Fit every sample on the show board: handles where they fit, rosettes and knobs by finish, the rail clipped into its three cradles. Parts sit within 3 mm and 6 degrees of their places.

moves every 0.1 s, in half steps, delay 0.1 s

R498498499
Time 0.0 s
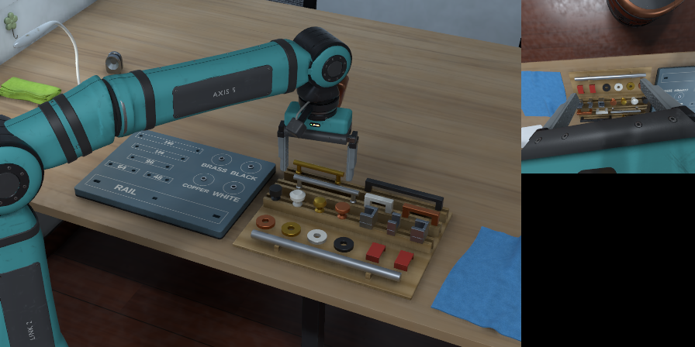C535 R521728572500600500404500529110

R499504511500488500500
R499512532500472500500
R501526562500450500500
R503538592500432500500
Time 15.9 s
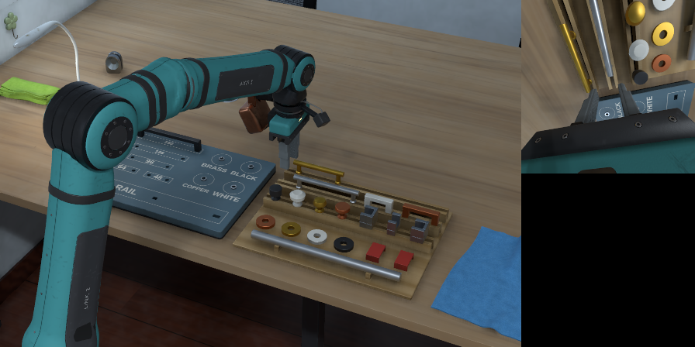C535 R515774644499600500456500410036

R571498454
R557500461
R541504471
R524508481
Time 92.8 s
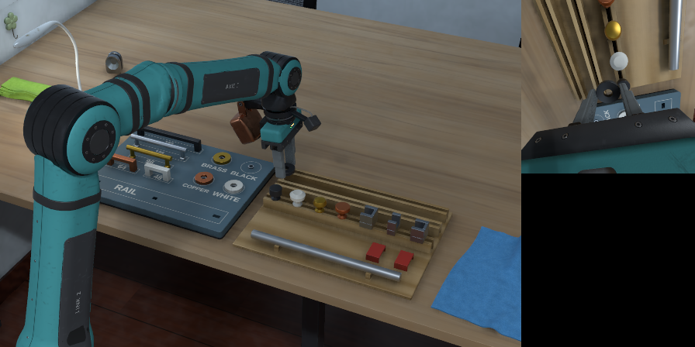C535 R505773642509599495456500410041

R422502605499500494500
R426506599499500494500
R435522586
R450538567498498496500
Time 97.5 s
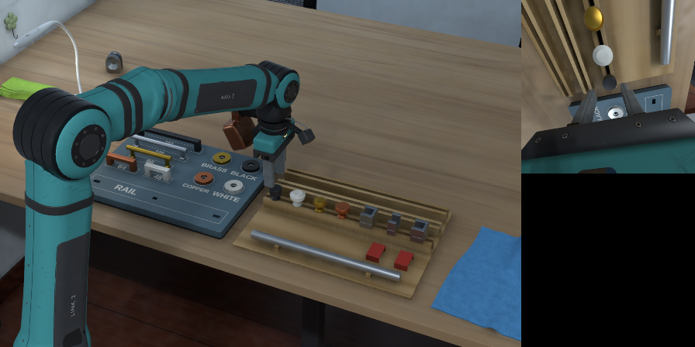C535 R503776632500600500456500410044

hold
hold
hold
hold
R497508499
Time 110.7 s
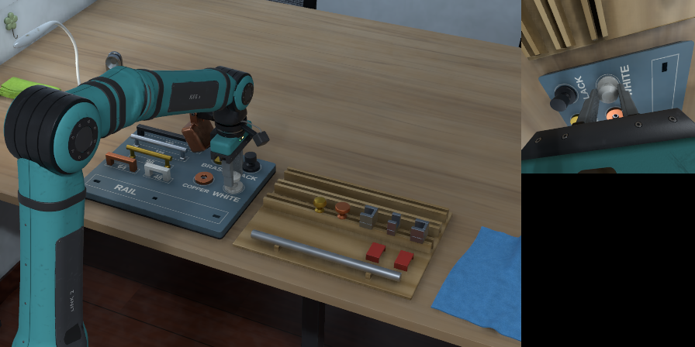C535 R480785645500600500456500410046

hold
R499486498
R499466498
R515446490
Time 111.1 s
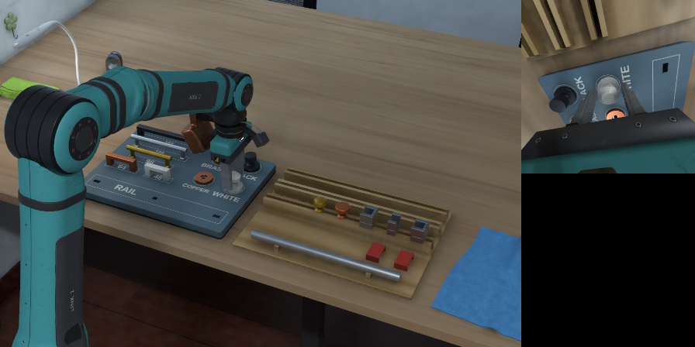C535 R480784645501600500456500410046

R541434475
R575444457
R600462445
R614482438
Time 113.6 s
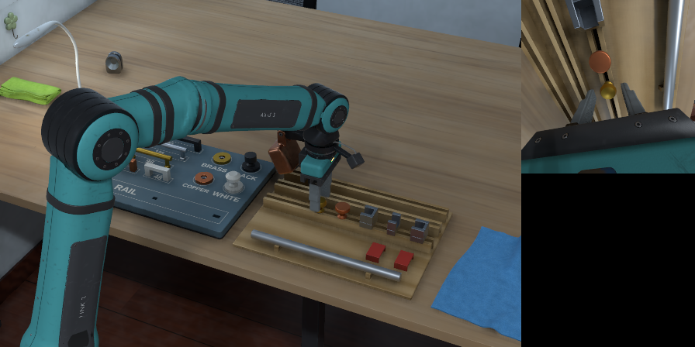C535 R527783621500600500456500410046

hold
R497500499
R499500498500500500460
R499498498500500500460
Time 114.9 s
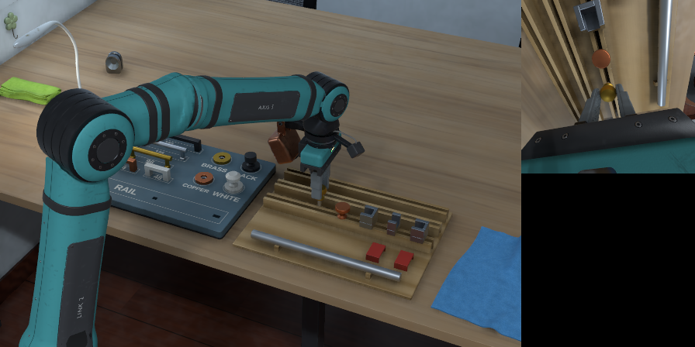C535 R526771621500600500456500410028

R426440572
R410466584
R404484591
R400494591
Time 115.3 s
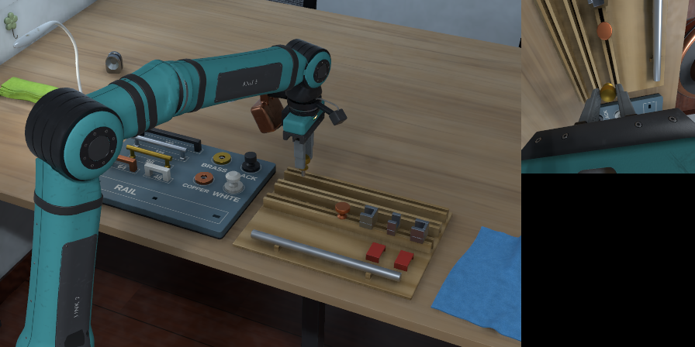C535 R514761633501600499456500410028

R400498591
R401498593
R401498593
R401498593
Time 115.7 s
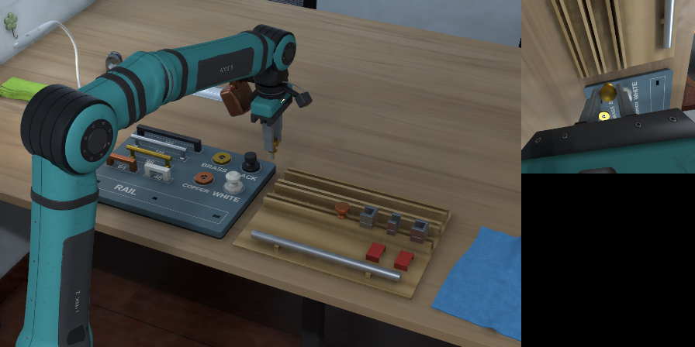C535 R498761649501600499456500410028

R401500593
R403502592
R411514586
R421530574
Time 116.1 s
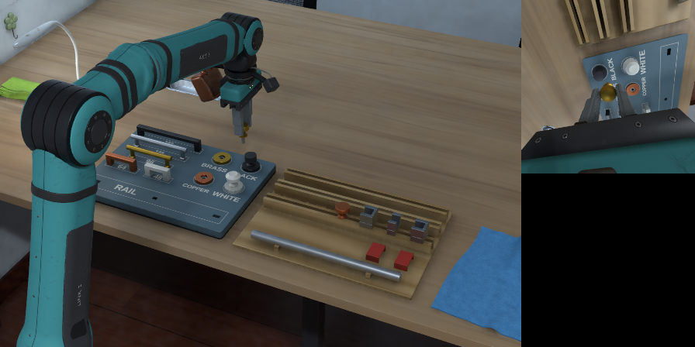C535 R481761664501600499456500410028

R443550552
R464560531
R482562513
R493554504
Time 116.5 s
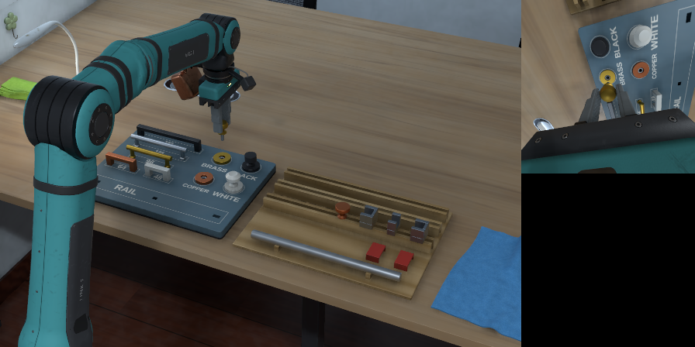C535 R472770673500600500456500410028

R498540501
R499526498
R499514498
hold
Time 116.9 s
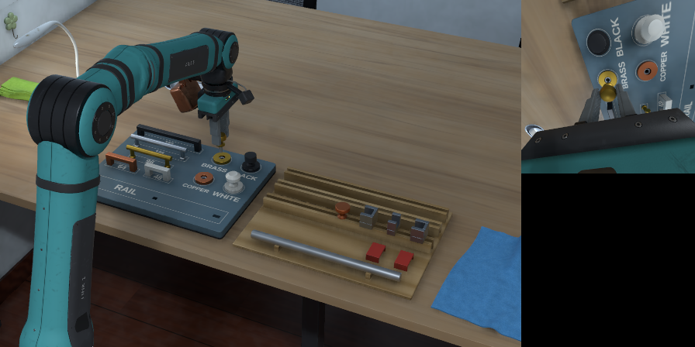C535 R472777674500600500456500410028

hold
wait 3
R499504498
R500512500
R500516500
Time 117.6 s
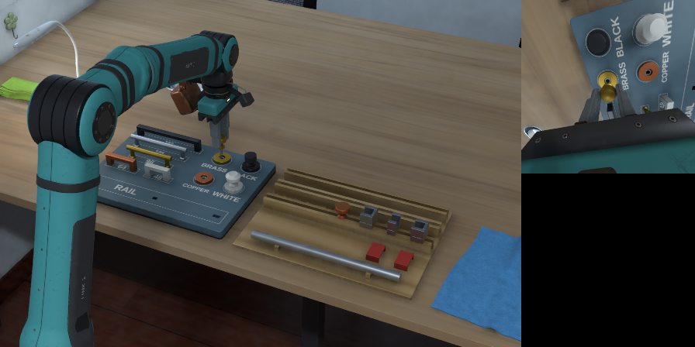C535 R472778674500600500456500410028

R499518498
R499518498
R499522498
R499524498
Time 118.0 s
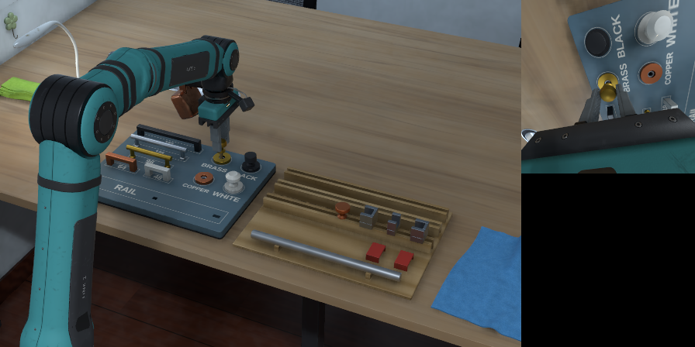C535 R472781674500600500456500410028

R499524498
R499516498
hold
hold
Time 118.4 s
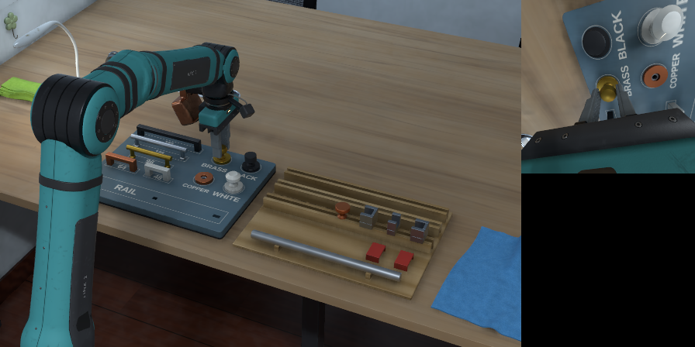C535 R472785674500600500456500410028

R499504498500500500513
hold
hold
hold
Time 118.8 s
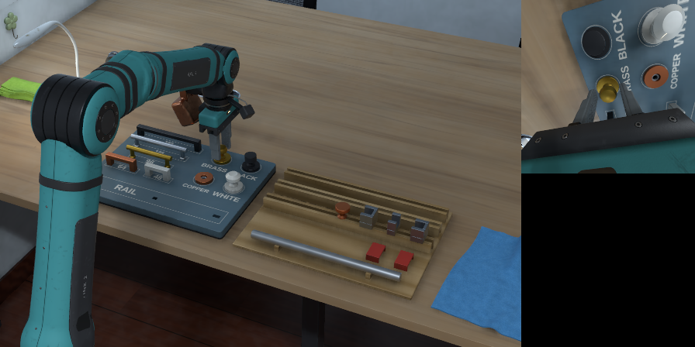C535 R472786674500600500456500410041

R499492498
R499476498
R503454496500500500507
R524438477
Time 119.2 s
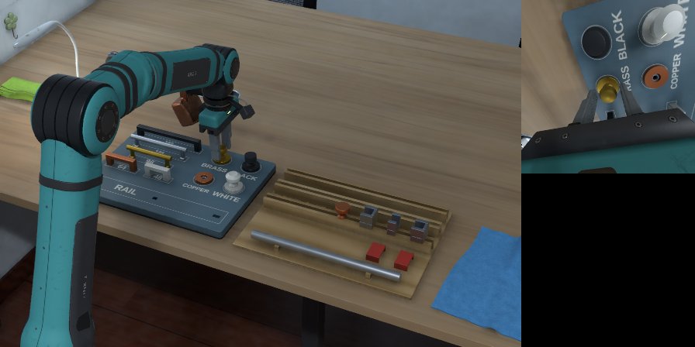C535 R472784674500600500456500410041

R549434454
R575452430
R590470416
R600488409
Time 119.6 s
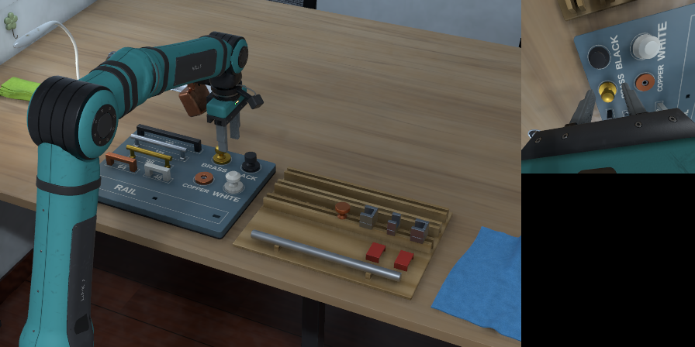C535 R481774666500600500456500410048

R604496407
R604496407
R603496405
R603498405
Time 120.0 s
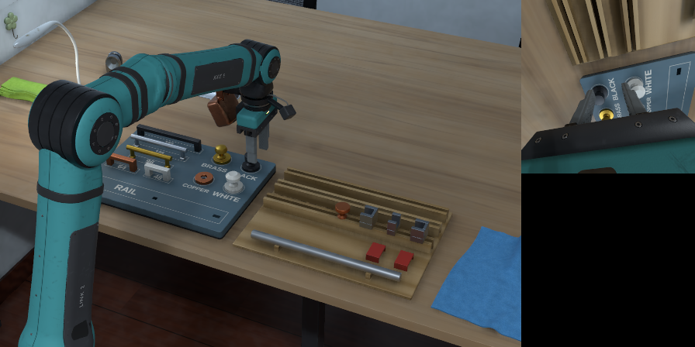C535 R500774649500600500456500410048

R601498406
R601498406
R601496406
R597496411
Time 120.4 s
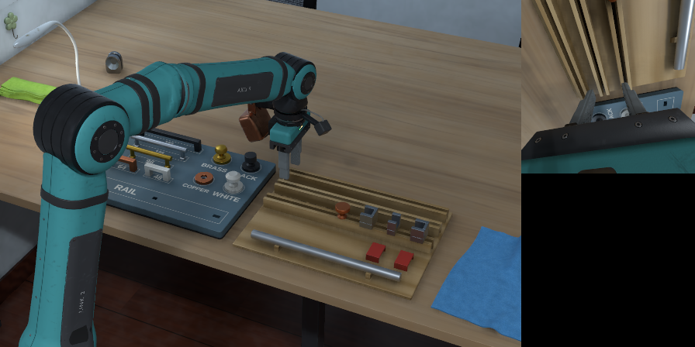C535 R515774635500600500456500410048

R591496418
R580498427
R569500437
R555504449
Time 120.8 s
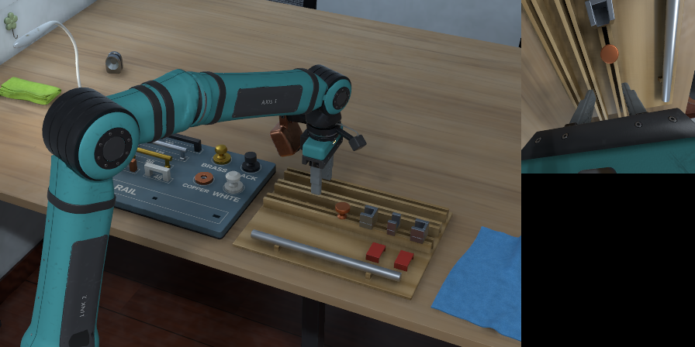C535 R531774622500600500456500410048

R544508458
R527512473
R514512484
R504508494
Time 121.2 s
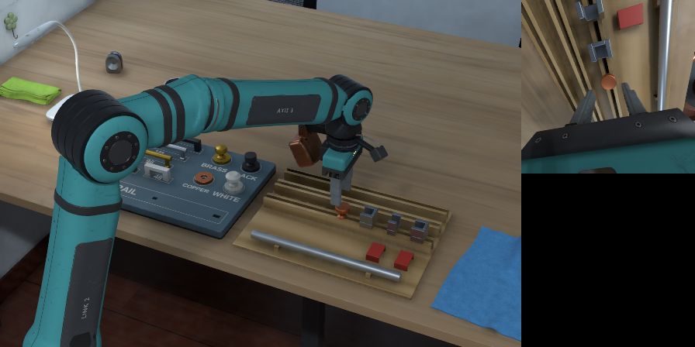C535 R538776615500600500456500410048

hold
hold
R497498499
hold
hold
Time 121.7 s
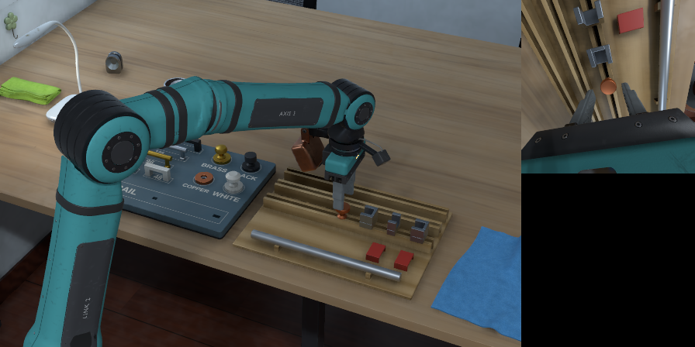C535 R538777615500600500456500410048

R497508499
R497520499
R497532499
R499534498
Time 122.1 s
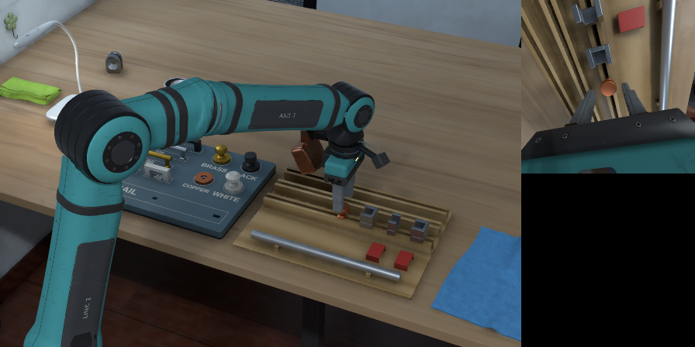C535 R538780615500600500456500410048

R497528499
R497520499
R497512499
hold
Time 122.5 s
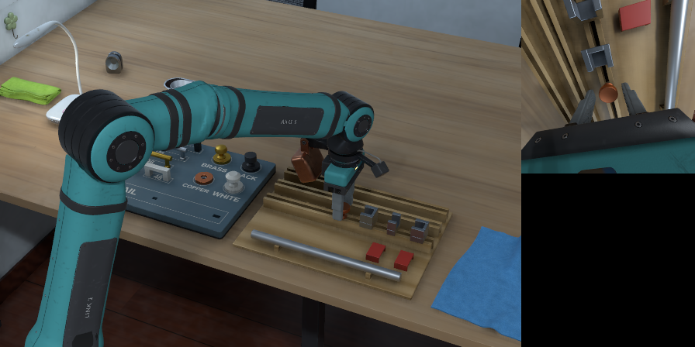C535 R538784615500600500456500410048

hold
hold
R499498498500500500460
R499498498500500500460
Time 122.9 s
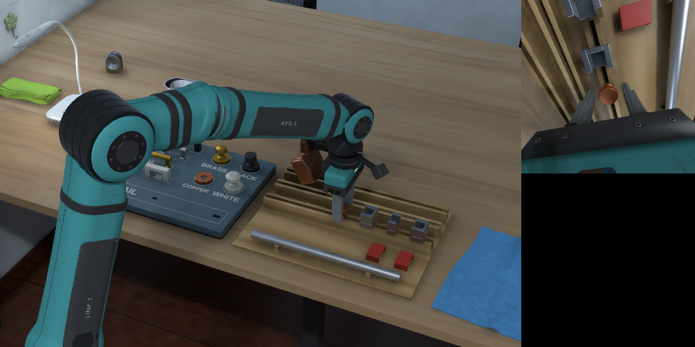C535 R538785615500600500456500410034

R499498498500500500466
hold
R497486499
R497464499
R496430500
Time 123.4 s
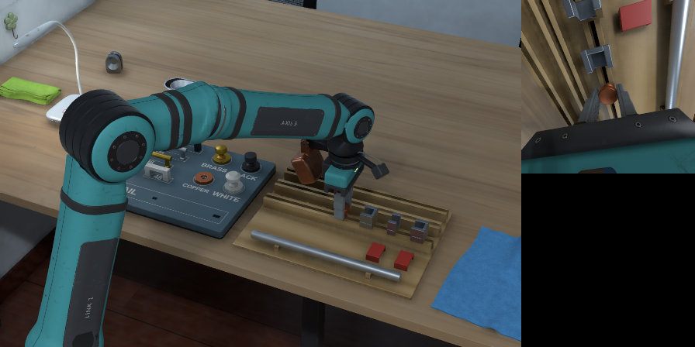C535 R538783615500600500456500410030

R492396502
R469388513
R437402531
R403436547
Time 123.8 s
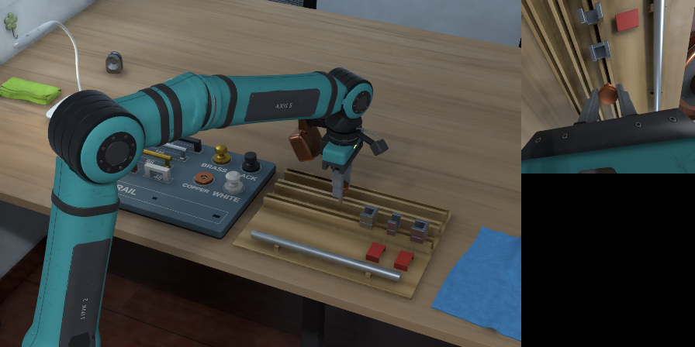C535 R534767617500600500456500410030

R383464557
R374486561
R373494564
R372498565
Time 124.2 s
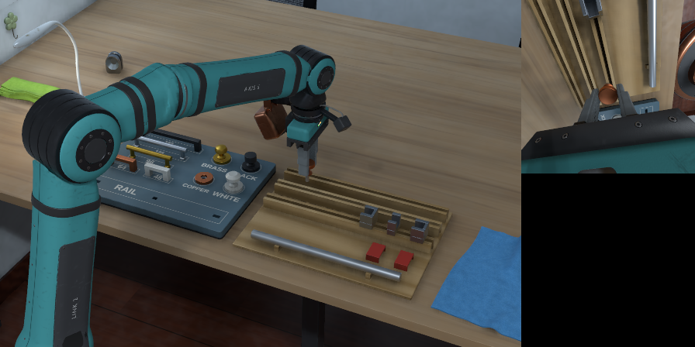C535 R514763627501600499456500410030

R371498565
R371498563
R371498563
R371498563
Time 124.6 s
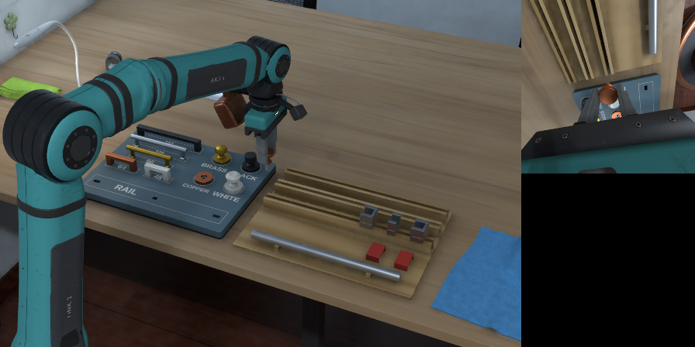C535 R491763639501600499456500410030

R369498564
R372504562
R380512559
R399530549
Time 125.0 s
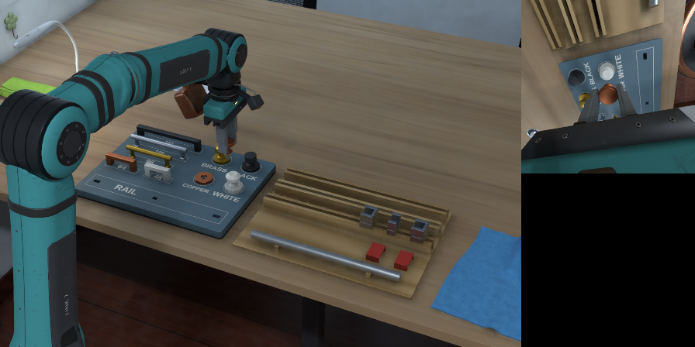C535 R472764649501600499456500410030

R426548536
R455560522
R477562511
R490552503
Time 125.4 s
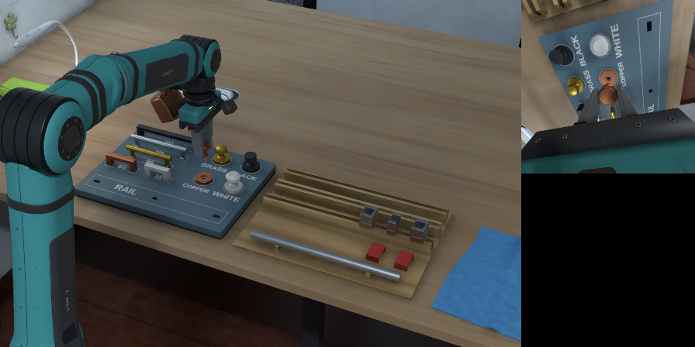C535 R462774654500600500456500410030

R497538499
R499522498
R499510498
hold
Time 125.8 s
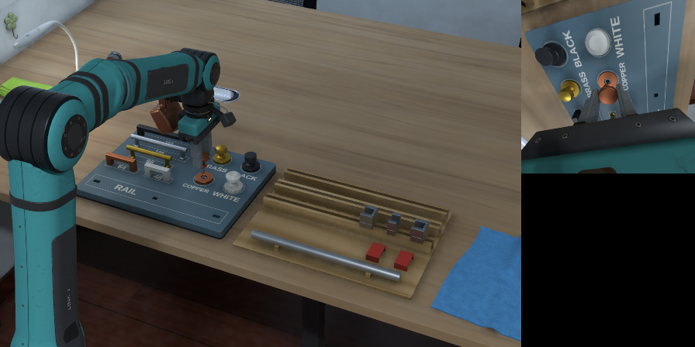C535 R462778654500600500456500410030

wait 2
R499504498
R499512498
R499516498
R500518500
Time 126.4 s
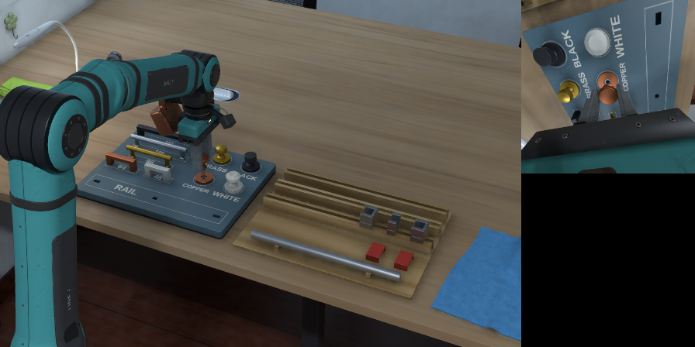C535 R462780654500600500456500410030

R499518498
R499522498
R499524498
R499524498
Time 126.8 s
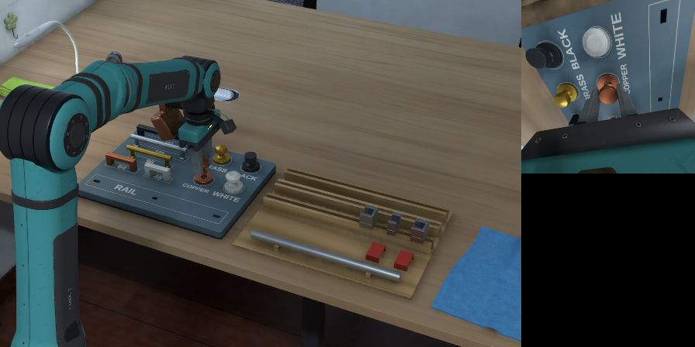C535 R462783654500600500456500410030

R499516498
R499508498
hold
hold
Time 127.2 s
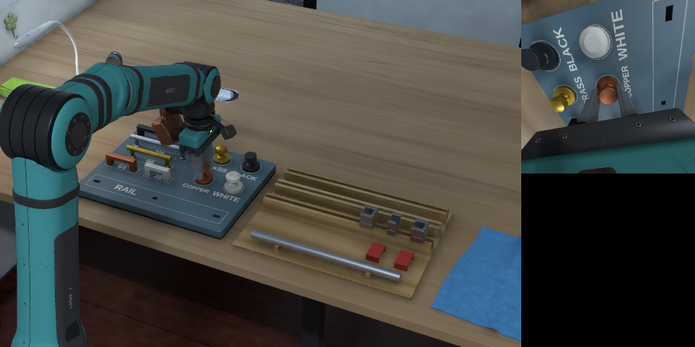C535 R462785654500600500456500410030

R499504498500500500514
hold
hold
hold
R499486498
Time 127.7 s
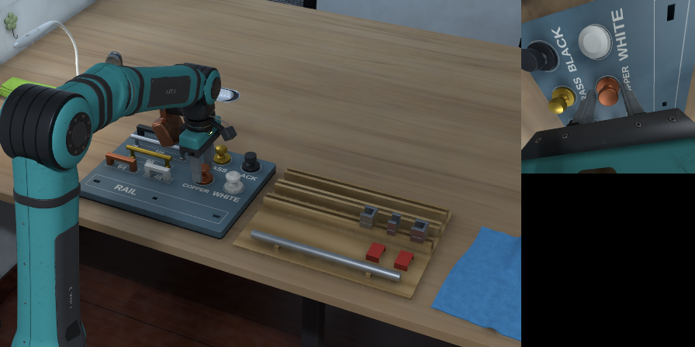C535 R462786654500600500456500410044

R499466498
R514444491500500500508
R539426479
R571432463
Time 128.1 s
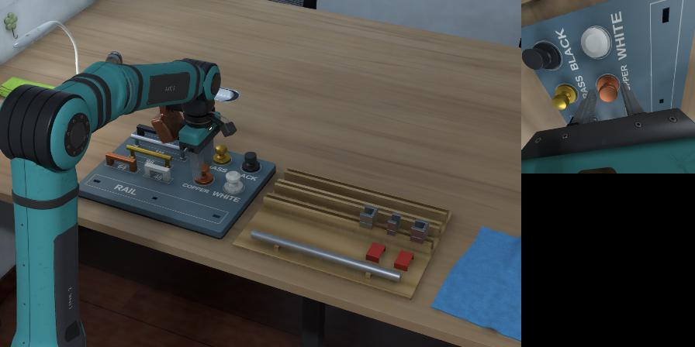C535 R463781653500600500456500410052

R597454448
R613476440
R622492436
R624496435
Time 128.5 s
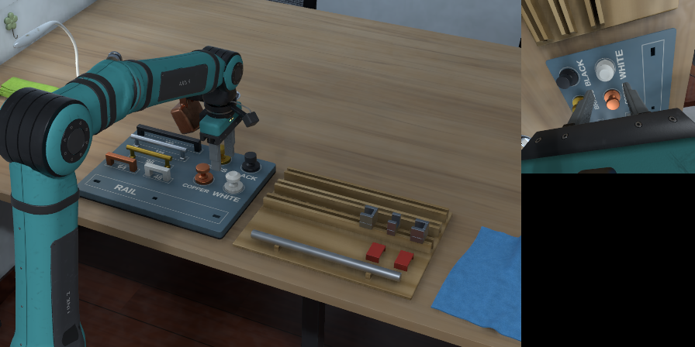C535 R482773644499600500456500410052

R624498435
R624498435
R623498433
R623498433
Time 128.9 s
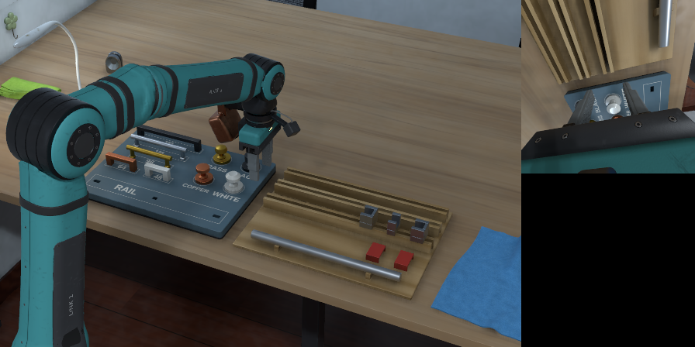C535 R500773635499600500456500410052

R623498433
R622498436
R622498436
R619498438
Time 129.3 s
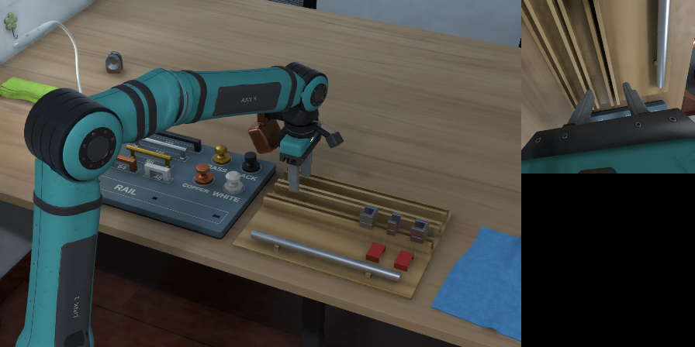C535 R524773623499600500456500410052

R615498439
R604500445
R590498452
R574500460
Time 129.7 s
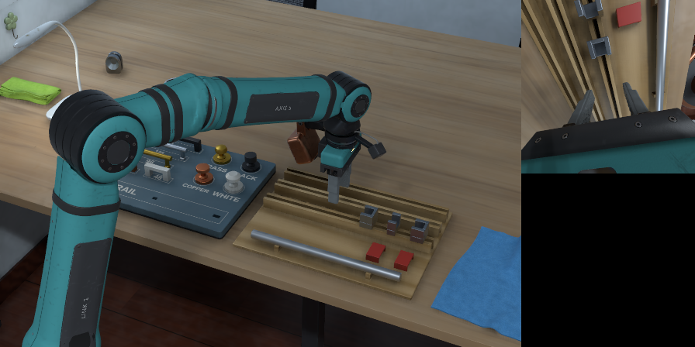C535 R540773614499600500456500410052

R561500466
R543504475
R528508484
R512508492
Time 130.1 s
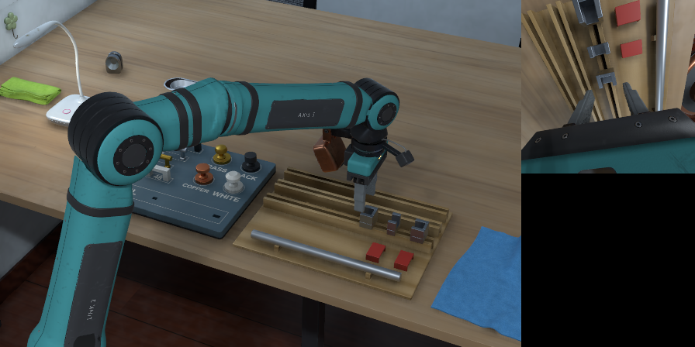C535 R550774609500600500456500410052

hold
hold
hold
R497510499
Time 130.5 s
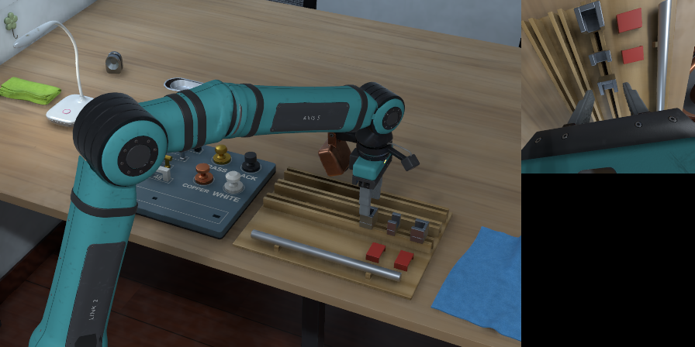C535 R551775608500600500456500410052

R497522499
R500534500
R500536500
R499532498
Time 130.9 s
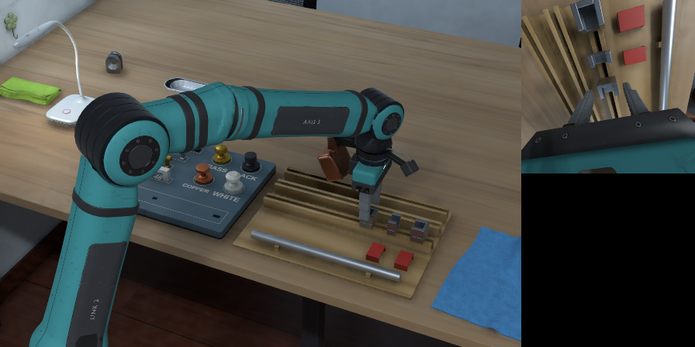C535 R552780608500600500456500410052

R497522499
R497512499
R497504499
hold
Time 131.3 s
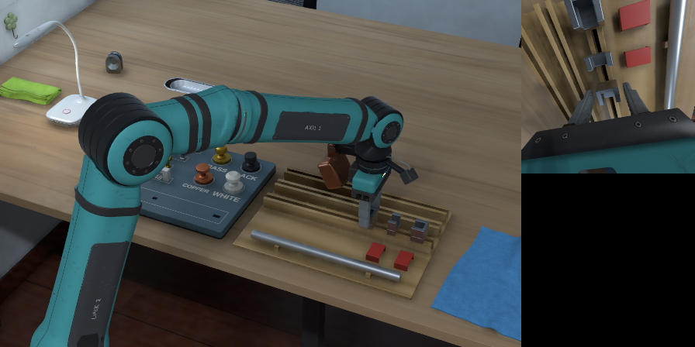C535 R551784608500600500456500410052

hold
R497498499500500500460
R497498499500500500460
R497498499500500500462
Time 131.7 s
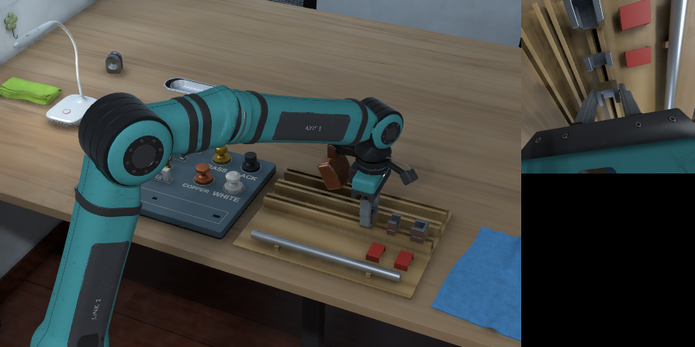C535 R551784608500600500456500410035

hold
R499486498
R499466498
R495434498
R487402500
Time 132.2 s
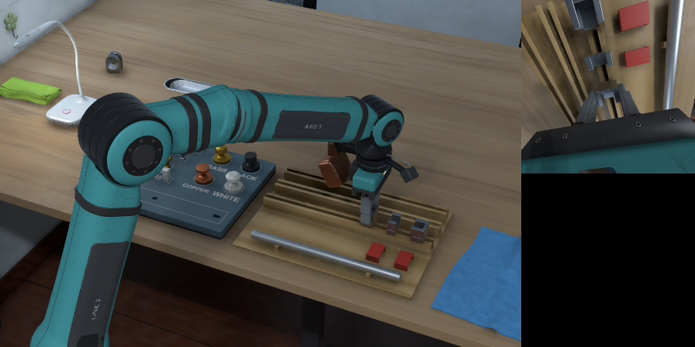C535 R551778608500600500456500410035

R462394505
R427410509
R393440514
R370468517
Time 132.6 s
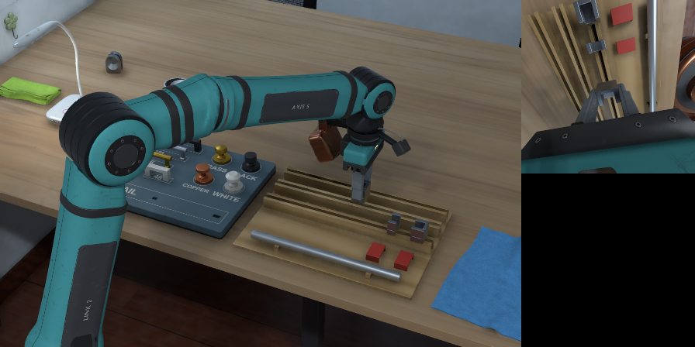C535 R542765610500600500456500410035

R364486517
R362496518
R362498518
R360498519
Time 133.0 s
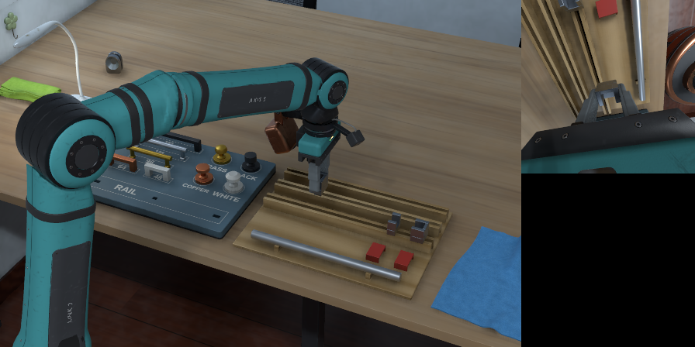C535 R516764614500600499456500410035

R359496517
R359496517
R362498518
R362498518
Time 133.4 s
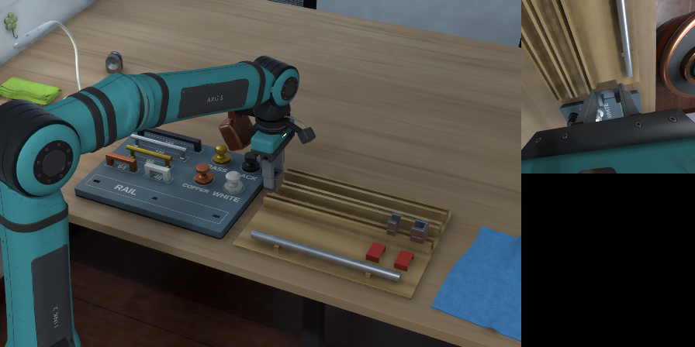C535 R493764617500600499456500410035

R368506518
R376518516
R400536513
R431556509
